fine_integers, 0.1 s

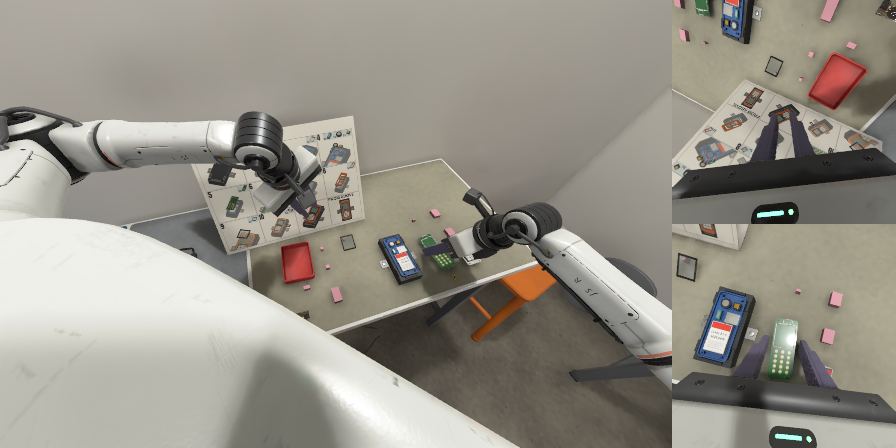R 563 -52 27, 25 34 -91, 80 -60 0, 56. L 433 275 142, 38 3 -93, -90 26 -36, 22. Base. Head 28 52. Camera 136 36 558, 54 29 -79, 48 -88 0
56272,-5247,2683,-25807,-12956,-5738,5602,43266,27498,14166,-17056,22185,-2962,2162,0,0,0,4972,9075

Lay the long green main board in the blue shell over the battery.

56265,-5260,2667,-25778,-12955,-5859,4202,43266,27503,14170,-17056,22184,-2963,2162,0,-1,-3,4968,9075
